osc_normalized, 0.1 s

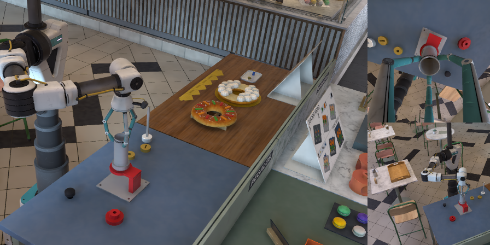R 475 -181 214, 0 0 -100, -30 -96 0, 49, tips 0 -28 198, 27 16 199, -28 17 199. Base. Camera 1108 -1410 1170, -26 81 -53, 93 36 9

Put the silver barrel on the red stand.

[0.000, -0.003, 0.000, 0.001, 0.001, -0.321, 0.61, 0.000, 0.000, 0.000, 0.000, 0.000, 0.000, 0.000, 0.000, 0.000, 0.000, 0.000, 0.000]
